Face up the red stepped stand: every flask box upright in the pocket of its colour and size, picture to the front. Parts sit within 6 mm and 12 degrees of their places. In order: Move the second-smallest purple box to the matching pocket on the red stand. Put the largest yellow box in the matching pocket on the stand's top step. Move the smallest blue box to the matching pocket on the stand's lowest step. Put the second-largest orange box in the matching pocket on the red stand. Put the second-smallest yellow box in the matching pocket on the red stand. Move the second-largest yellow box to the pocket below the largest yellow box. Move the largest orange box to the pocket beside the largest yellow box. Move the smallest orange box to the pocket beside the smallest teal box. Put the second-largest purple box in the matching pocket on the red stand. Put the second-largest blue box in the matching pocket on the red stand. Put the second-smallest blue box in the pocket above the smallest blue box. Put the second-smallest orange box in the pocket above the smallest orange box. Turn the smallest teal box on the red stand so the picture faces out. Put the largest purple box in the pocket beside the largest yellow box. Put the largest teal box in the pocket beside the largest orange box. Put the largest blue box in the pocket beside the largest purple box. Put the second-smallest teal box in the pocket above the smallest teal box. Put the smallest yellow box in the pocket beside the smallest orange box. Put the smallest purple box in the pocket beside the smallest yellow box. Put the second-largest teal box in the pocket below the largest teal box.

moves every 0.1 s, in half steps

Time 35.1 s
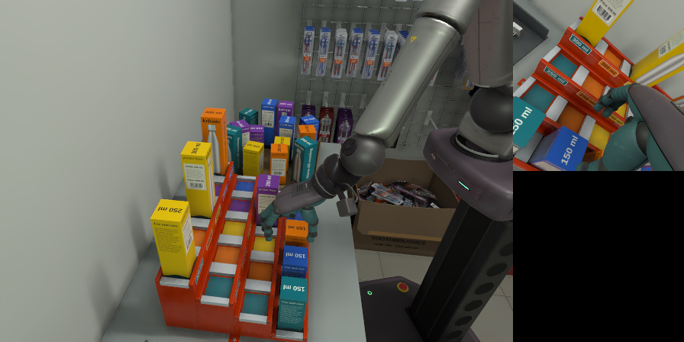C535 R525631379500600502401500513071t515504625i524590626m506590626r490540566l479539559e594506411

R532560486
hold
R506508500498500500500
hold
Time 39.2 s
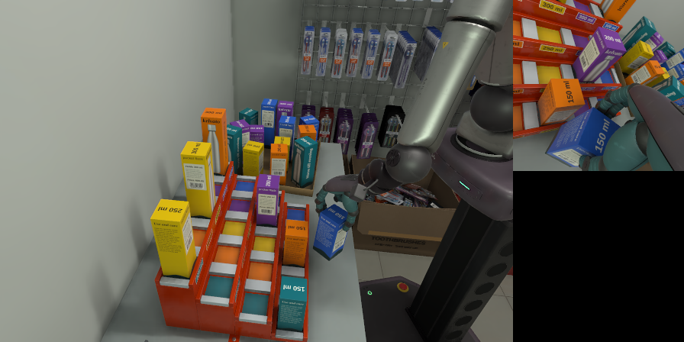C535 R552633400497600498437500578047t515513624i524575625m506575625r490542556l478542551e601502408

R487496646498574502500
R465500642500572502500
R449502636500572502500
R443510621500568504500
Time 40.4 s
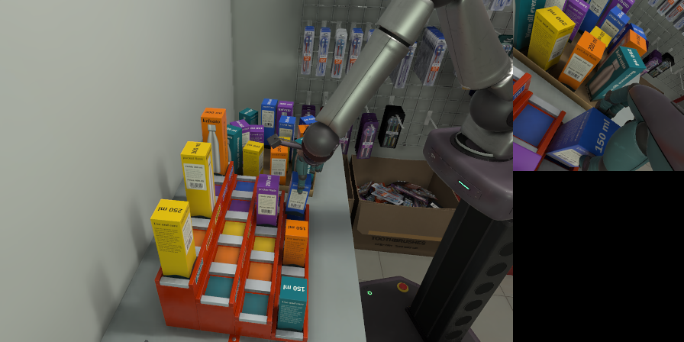C535 R537640441493600501512500599047t515513624i524575625m506575625r490542556l478542551e584512420

hold
R502502500
R504506498502500500500
R504510500
R504510500
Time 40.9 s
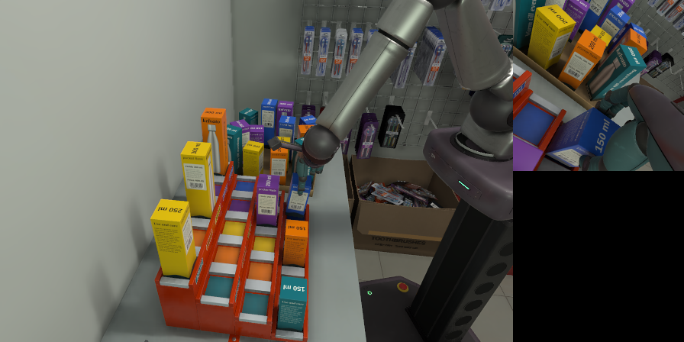C535 R538642441493600501512500599047t515513624i524575625m506575625r490542556l478542551e583513419

R508510500
R514508500
R510508500498500496500
R500508502498500492500
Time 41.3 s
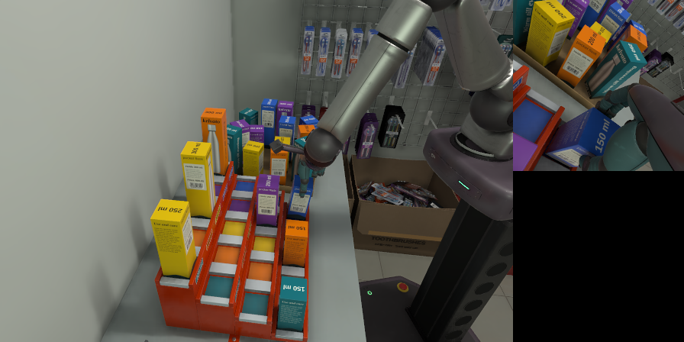C535 R539643440494600501512500599047t515513624i524575625m506575625r490542556l478542551e582514418

R488512504498500486500
R482514504498500484500
R482514504498500484500
R486510502498500486500
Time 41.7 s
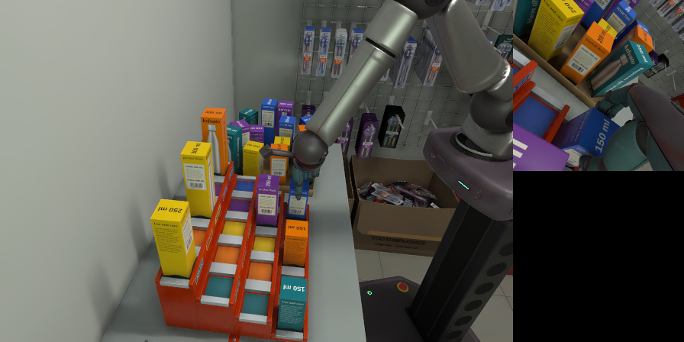C535 R536646441503600500512499599047t515513624i524575625m506575625r490542556l478542551e578517421

hold
R498502502498500496500
hold
hold
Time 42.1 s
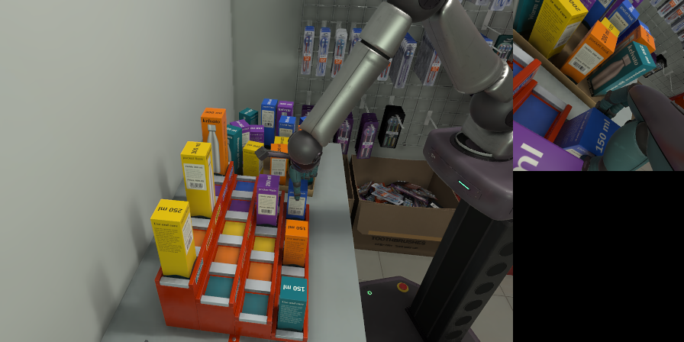C535 R536646441506600499512500599047t515513624i524575625m506575625r490542556l478542551e577519422

hold
Rt501510499i499495499m500495499
R502498500t501500500i500499500m500499500
R502496500t500498500i500502500m500502500
R502492498t500496500i500504500m500504500
R502476500t500491500i500513500m500512500r500499502l500499501
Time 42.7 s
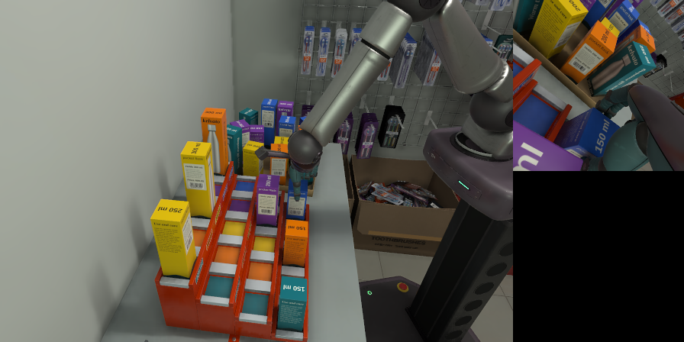C535 R536646441506600499513500599053t515510624i524578625m506578625r490542556l478542551e577519422

R502458506500498502500t500491500i500513500m500513500r501497503l501498505
R506438526498496504500t500496500i500509500m500509500r500499506l500499503
R512426548498494506500m500503500r500500504l501499505e556444535
R515420576496494508500r500499503l501499504
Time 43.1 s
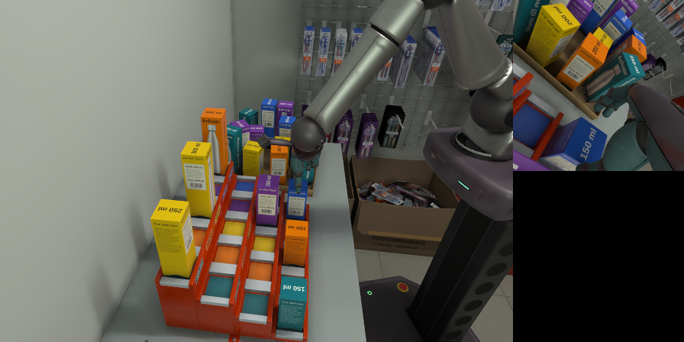C535 R536637444504600499511501599072t515503624i524590625m506590625r490540562l478540555e583512424

R521422596496492508500t500501500r500500502
R525432616496492510500r500500502l500500502
R529442626496490510500r500500502l500500502
R531456634496490512500r500500502
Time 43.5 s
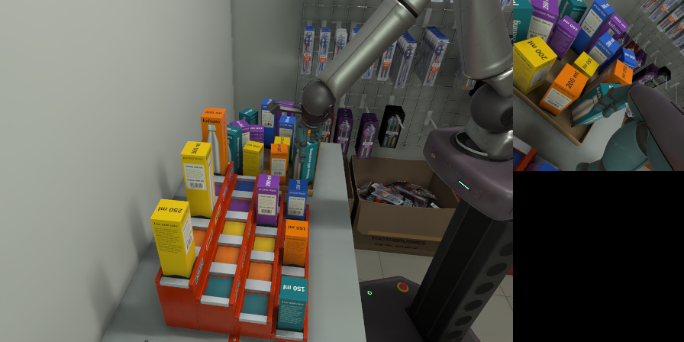C535 R539626461499600496506504600071t515504624i524590626m506590625r490540564l479540559e595503432

R533470640496490512500
R535484644494490512500e537484554
R537496642494490512500e527494558
R535506632494490510500e517500558
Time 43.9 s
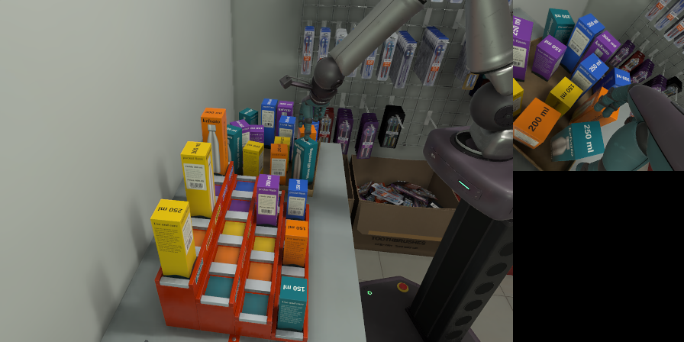C535 R544622485492599492499508600071t515504624i524590626m506590625r490540565l479539560e602500441

R533514616496490510500e508508552
R527522592496492508500
R521526566498494508500
R514520538
